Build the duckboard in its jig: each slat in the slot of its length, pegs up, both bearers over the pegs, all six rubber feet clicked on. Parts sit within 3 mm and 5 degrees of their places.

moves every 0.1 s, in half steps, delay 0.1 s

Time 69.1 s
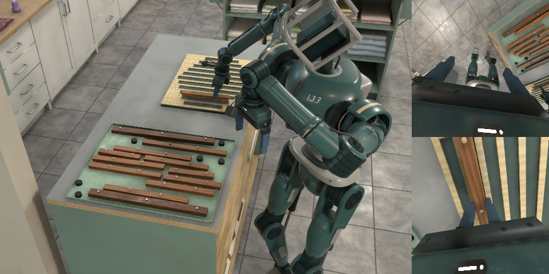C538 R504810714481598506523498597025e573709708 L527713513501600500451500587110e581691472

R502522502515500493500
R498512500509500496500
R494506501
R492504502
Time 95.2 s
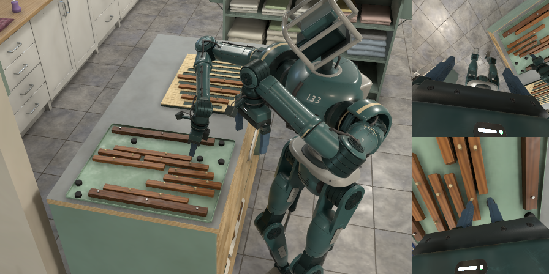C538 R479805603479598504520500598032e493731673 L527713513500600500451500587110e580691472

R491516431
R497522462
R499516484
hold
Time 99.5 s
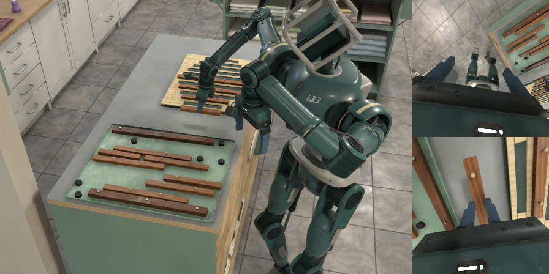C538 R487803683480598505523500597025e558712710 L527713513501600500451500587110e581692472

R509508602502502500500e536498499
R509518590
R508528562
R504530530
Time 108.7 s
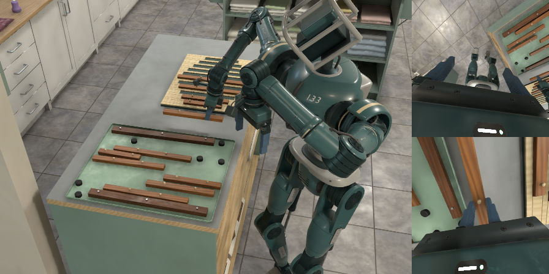C538 R497803670479598505523500597025e556711710 L527713513501600500451500587110e580691472

R525500601e576468492
R527500601e567470489
R527498601e552472486
R528498603e542474486
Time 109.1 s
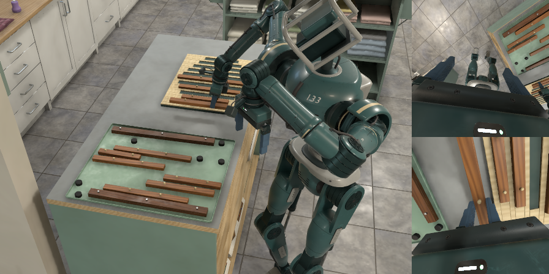C538 R502803692479598505524500597025e571704707 L527713513501600500451500587110e580692472

R526500603e535484489
R525502601e529494492
R524510595
R522518585
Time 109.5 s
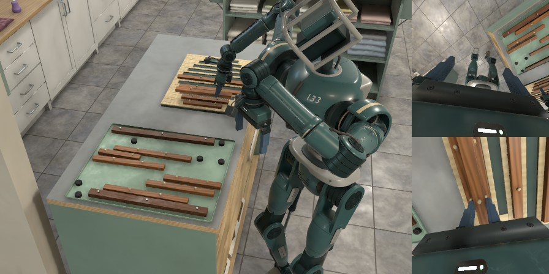C538 R508804714479598505524500597025e577703706 L527713513500600500451500587110e580692472

R515526558
R508530529
R502520510
hold
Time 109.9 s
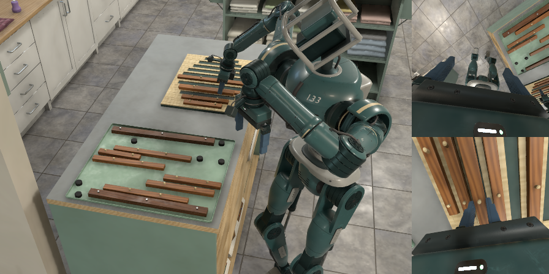C538 R510810723479598506524499597025e577706707 L527713513501600500451500587110e580692472

hold
hold
hold
R504512501509500494500
R511522504518500488500
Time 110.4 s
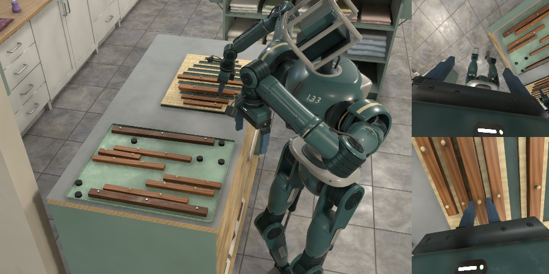C538 R511811723481598508524496597025e575706707 L527713513500600500451500587110e580691472

R508522500516500489500
R502514500509500496500
R496506501
R492502502500500498500
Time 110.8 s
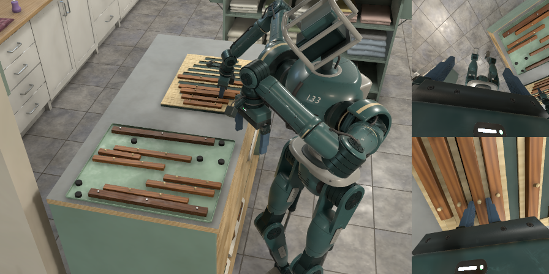C538 R511814723485597517523487596025e570705708 L527713513500600500451500587110e580691472

R492504502500500500500
R496508499500498502500
R498506492
R500504488496500501500
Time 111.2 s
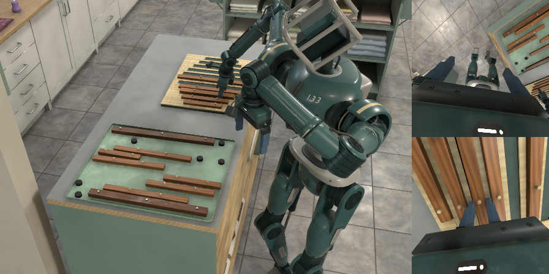C538 R510815723484597517523487597025e569706708 L527713513500600500451500587110e580691472

R505506493486500503500
R508506498477500506500
R506504499482500503500
R506502499492500502500
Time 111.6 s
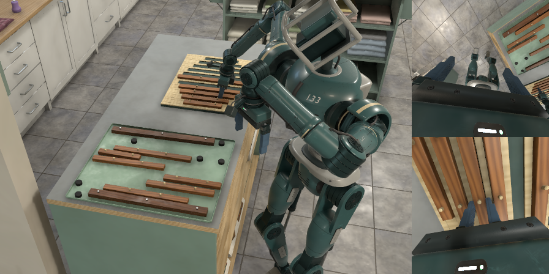C538 R511815723481598506523499597025e572707708 L527713513501600500451500587110e580692472

hold
hold
R502502500500500500514
R500502500500500500507
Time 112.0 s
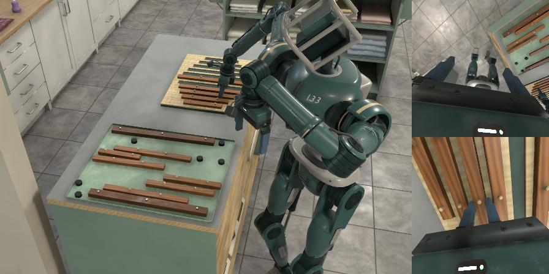C538 R511816723481598505523499597026e572708708 L527713513501600500451500587110e580691472

hold
R498500500
hold
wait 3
R500476498
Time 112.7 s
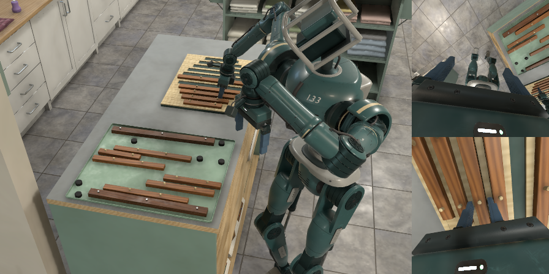C538 R511816723481598505523500597032e572708708 L527713513501600500451500587110e581691472

R495456493500500500503
R480450469
R458458443
R445476425e464486503
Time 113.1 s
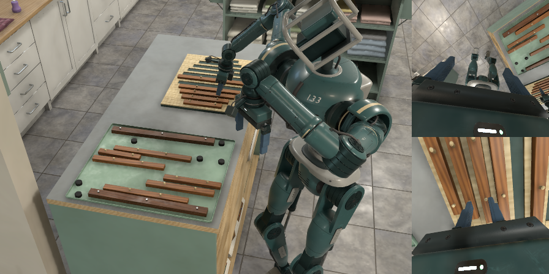C538 R506806716480598505523499597035e571702707 L527713513500600500451500587110e581691472

R439492418e452500507
R439498416e445510509
R439500416e443518509
R437500416e438526508
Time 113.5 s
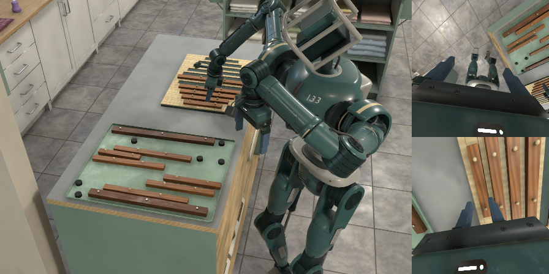C538 R493805698480598505523500597035e560703708 L527713513500600500451500587110e580691472

R437500416e438530506
R439500418500500502500
R439500416
R439500418
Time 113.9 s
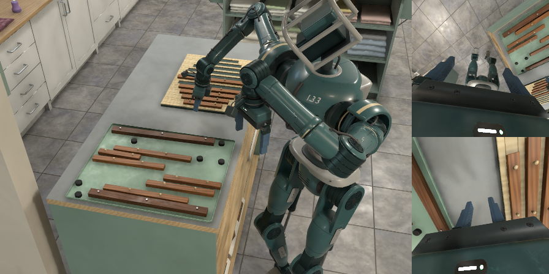C538 R479805679480598505523500597035e545710708 L527713513501600500451500587110e580692472

R437500416
R439500416
R439500418
R437500418
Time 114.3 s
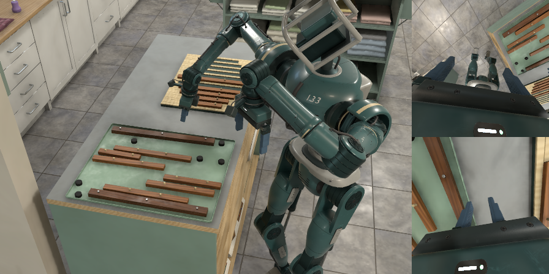C538 R466805661480598505523500597035e527719703 L527713513500600500451500587110e580692472

R437498418
R437498414498500502500
R439500416
R439500416e428528441
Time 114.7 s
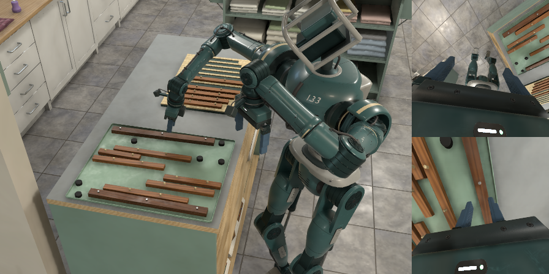C538 R453804643479598504523501597035e511727693 L527713513500600500451500587110e580692472

R437500416e430524434
R440502422e438524432
R448508429e447520435
R464514448e464518450
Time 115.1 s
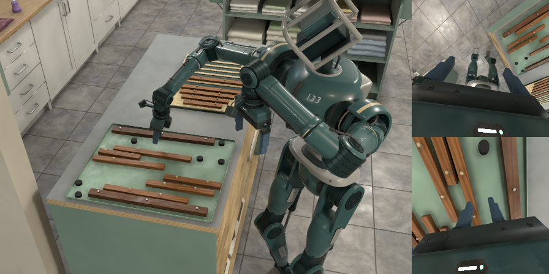C538 R440805625480598504523501597035e497732679 L527714513501600500451500587110e581692472

R478520470e480512469
R492516489e491508485
hold
hold
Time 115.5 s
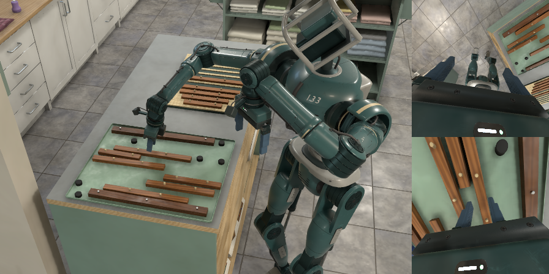C538 R437808621479598504523501597035e494734674 L527713513501600500451500587110e580692472

hold
hold
R501512504
R499524506502500500500
R499532504
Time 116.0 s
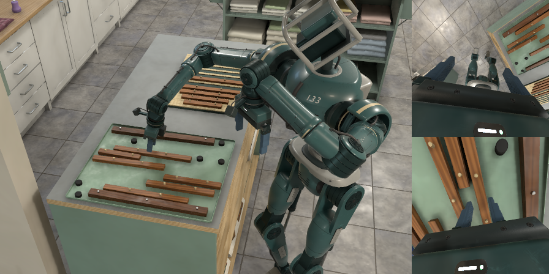C538 R437810622479598505523500597035e494735674 L527713513500600500451500587110e580692472

R500532500
R502526500
R502520502
R500512500
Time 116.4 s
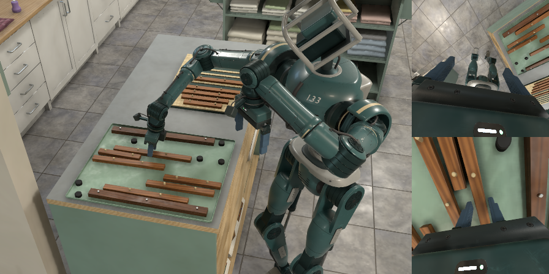C538 R437816622479598505523500597035e494737673 L527713513501600500451500587110e580692472

hold
hold
R500500500500500500465
hold
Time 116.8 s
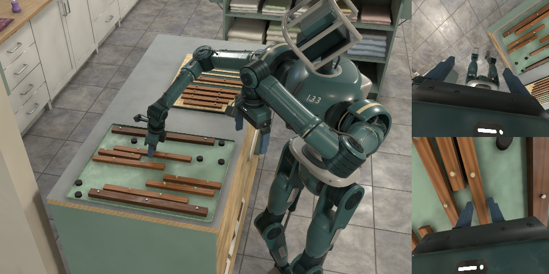C538 R437817622479598505523500597029e494737672 L527713513501600500451500587110e580692472

hold
hold
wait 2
R500478500
R503454506
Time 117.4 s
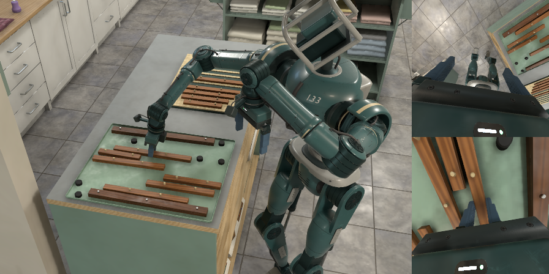C538 R437817622479598505523500597025e494737673 L527713513501600500451500587110e580692472

R512438530
R527442558
R537458578
R542480592
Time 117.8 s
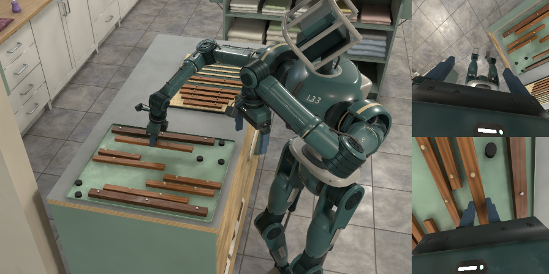C538 R441804630479598505523500597025e502731684 L527713513501600500451500587110e580692472

R545494595
R545498595
R545500595
R545500597
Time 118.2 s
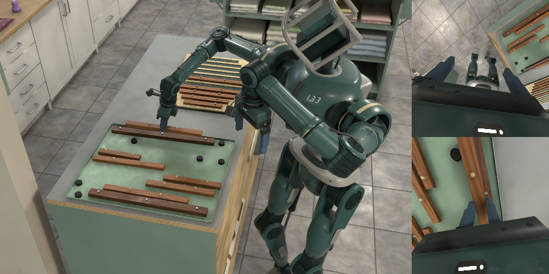C538 R451803651479598505523500597025e516724698 L527713513501600500451500587110e580692472

R545500595
R547500597e570472533
R545498595
R545498595
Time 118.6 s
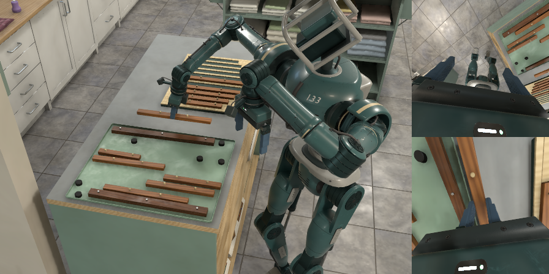C538 R460803673479598505523500597025e532717705 L527713513501600500451500587110e581691472

R546500599
R545500597
R545500597
R545500595
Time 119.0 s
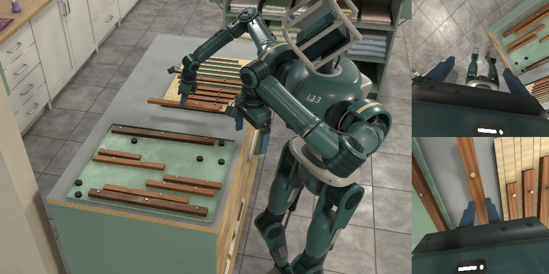C538 R470803694479598505523500597025e545711708 L527713513501600500451500587110e581691472

R545500595e550492505
R543498596e545498503
R543498598e541500502
R545498597e539508503
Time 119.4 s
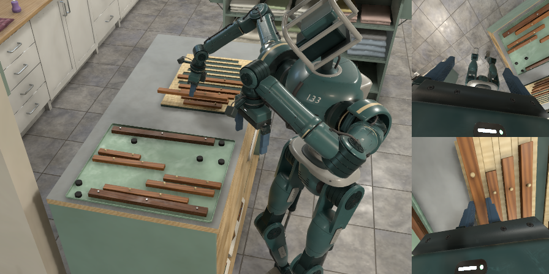C538 R480803715479598505523500597025e555710709 L527713513501600500451500587110e581692472

R545498595e533510502
R545500595e527514501
R543500598e523522502
R544498600
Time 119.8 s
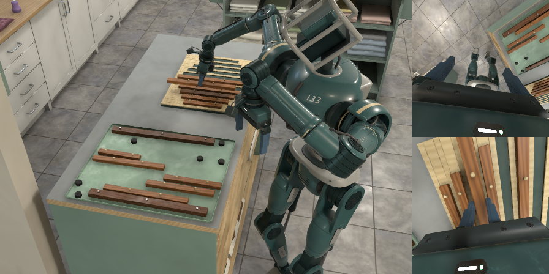C538 R490803736479598505523500597025e562713710 L527714513501600500451500587110e580692472

R543498598
R543500596
R542508592
R536518581
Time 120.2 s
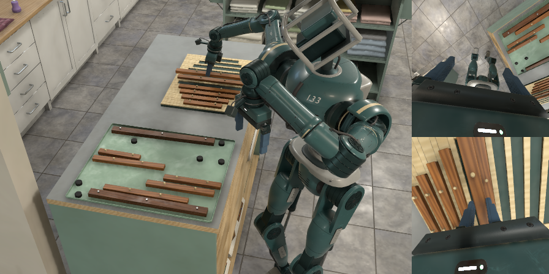C538 R499803757480598505523500597025e562721710 L527713513500600500451500587110e580692472

R523528555
R512532528
R504520509
R500506502
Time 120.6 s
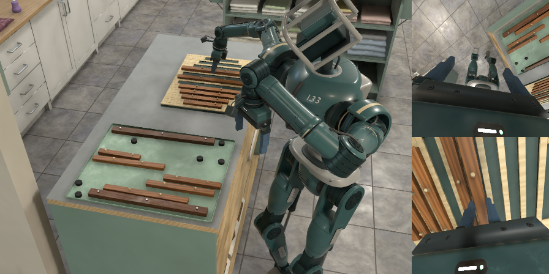C538 R504810767480598505523500597025e558728710 L527713513501600500451500587110e580692472

hold
hold
hold
R508512500509500494500
R515526501519500490500
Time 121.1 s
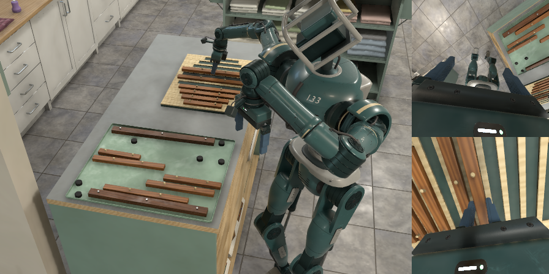C538 R504810768480598507523498597025e558727710 L527713513501600500451500587110e580692472

R513524502517500493500
R504514501509500496500
R496506501
R490504502
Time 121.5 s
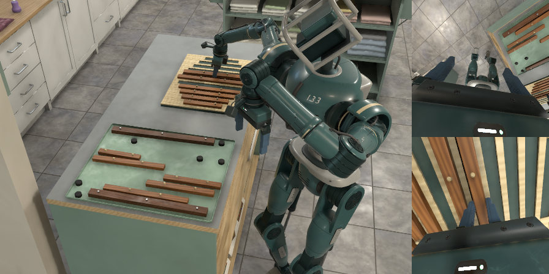C538 R505814768484597517523487596025e559726710 L527713513500600500451500587110e580692472

R490506502500500500500
R494508499501500504500
R497506494
R498508488494500503500
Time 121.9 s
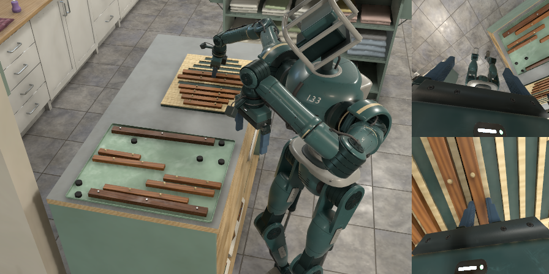C538 R504815768484597518523486596025e559726710 L527713513500600500451500587110e580692472

R503508493485500505500
R505506503477500506500
R505504503482500503500
R504504501
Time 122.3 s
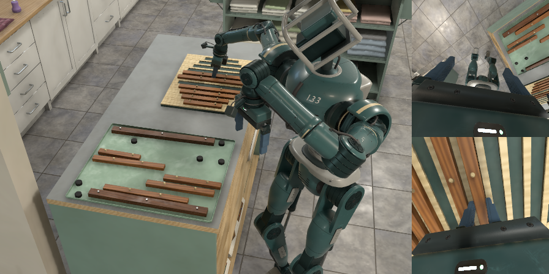C538 R505816767480598506523499597025e557732710 L527713513501600500451500587110e580692472

hold
hold
R502502500500500500514
R500500500500500502507
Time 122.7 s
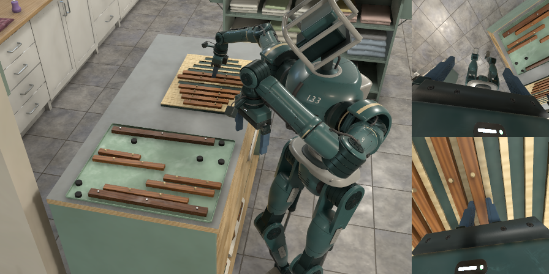C538 R505816767480598505523500597026e557732710 L527713513501600500451500587110e580692472

hold
hold
hold
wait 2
R496476499500500500503
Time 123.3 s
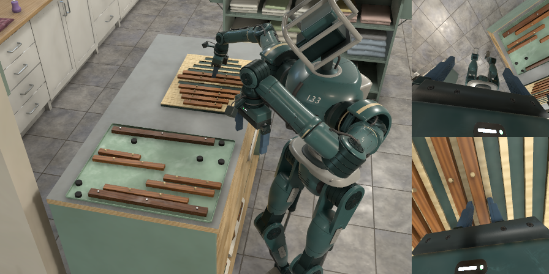C538 R505816767479598505523500597032e558732710 L527713513501600500451500587110e580692472

R487454494
R459450479
R428462463498500498500
R407478451
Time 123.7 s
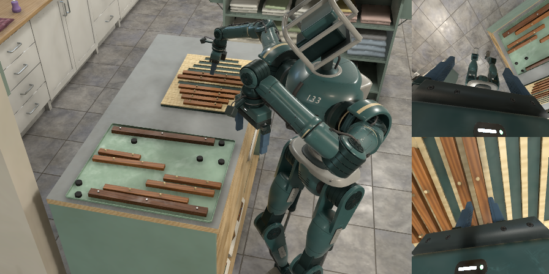C538 R498807764479598505523500597035e556725710 L527713513500600500451500587110e580692472

R404492447
R406498443
R405500439
R408500436
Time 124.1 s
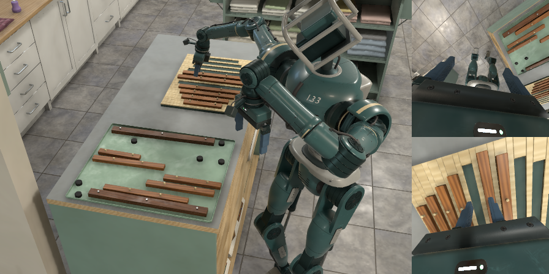C538 R478805752480598505523500597035e544724709 L527713513501600500451500587110e580692472

R410500432500498500500
R413500429
R417500426
R422500423
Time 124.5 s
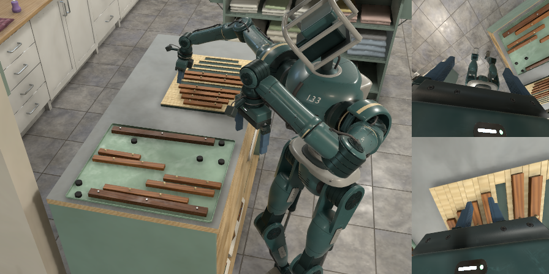C538 R458805737480598504523500597035e531723705 L527713513501600500451500587110e580692472

R425500419
R429500414
R434500411500498500500
R438500408
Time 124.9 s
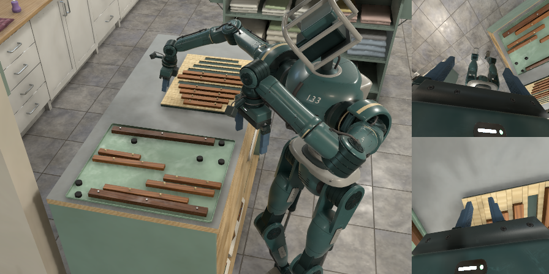C538 R442804719480598504522500597035e520724700 L527713513501600500451500587110e580692472

R443500405
R450500400
R456500396
R462500395
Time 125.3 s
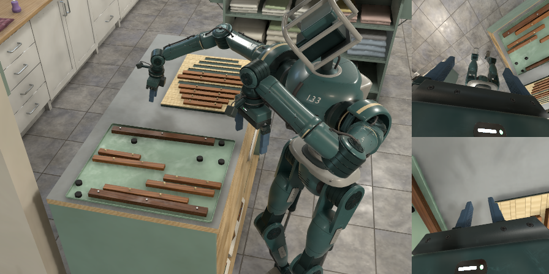C538 R430804697480598504522500598035e511725693 L527713513501600500451500587110e580692472

R467500394
R473500391500498500500e461494467
R477500392
R483498391
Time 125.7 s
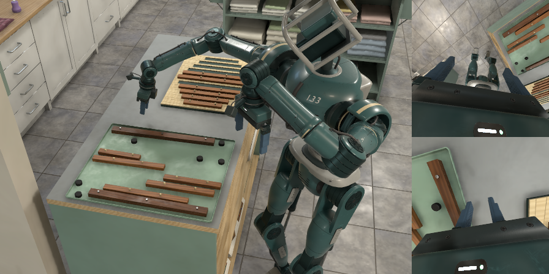C538 R424804674480598504521500598035e502725685 L527713513501600500451500587110e580691472

R489500390
R495500389
R501500388
R503498389
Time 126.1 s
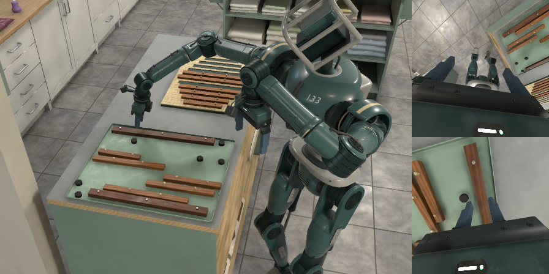C538 R422804650480598504521500598035e495725677 L527713513501600500451500587110e580692472

R508498391
R513500389500498500500e470496451
R516502393e469494445
R518502393
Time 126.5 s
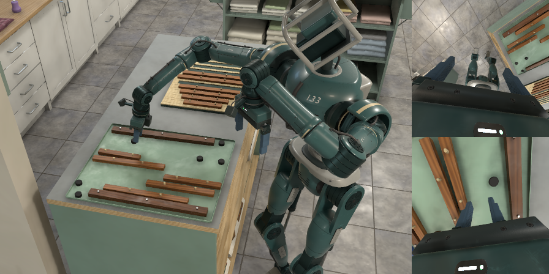C538 R424804625480598504520500598035e489725666 L527713513501600500451500587110e580692472

R520506402
R515514430
R511522459
R505516483
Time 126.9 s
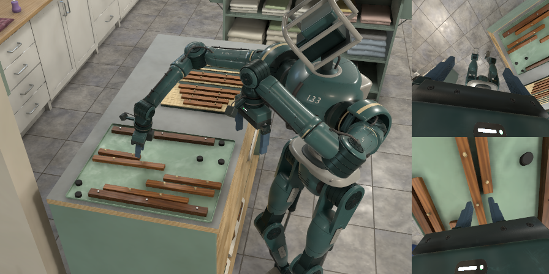C538 R428806607480598504520500598035e485727656 L527713513501600500451500587110e580692472

hold
hold
hold
hold
R500512500
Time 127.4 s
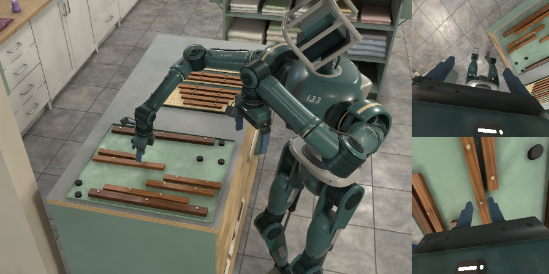C538 R428808606480598504520501598035e485727656 L527713513501600500451500587110e580692472

R498524500
R498530500
R500530500
R502528500
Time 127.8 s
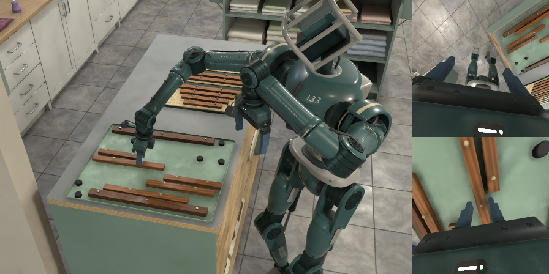C538 R428814606480598504520500598035e485730654 L527713513501600500451500587110e580692472

R500520500
R500512500
hold
hold
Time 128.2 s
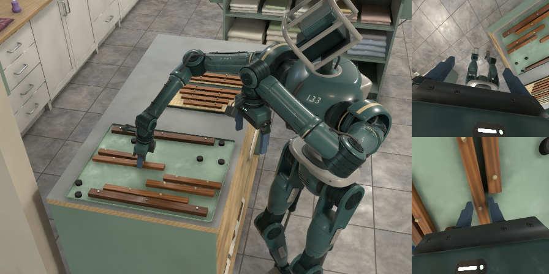C538 R428817606480598504520500598035e485731654 L527713513501600500451500587110e580692472

R500500500500500500465
hold
hold
hold
hold
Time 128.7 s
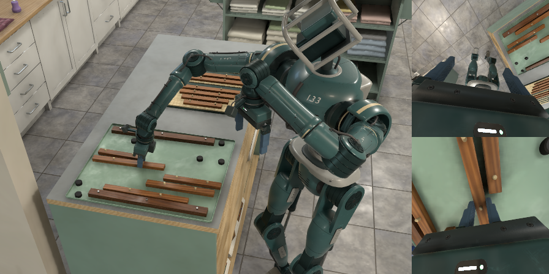C538 R428817606480598504520500598025e485731654 L527713513501600500451500587110e580692472

hold
R500476500e501480506
R503450506
R517440533
R535446565
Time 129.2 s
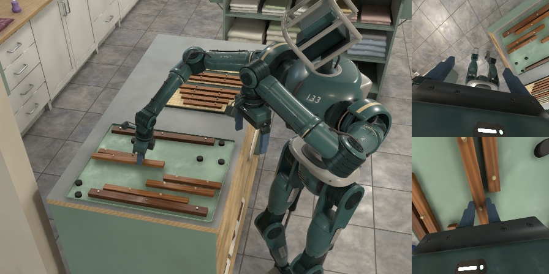C538 R429810607480598504520501598025e486726659 L527713513501600500451500587110e581691472

R545464585
R553482594
R555494595
R553498596
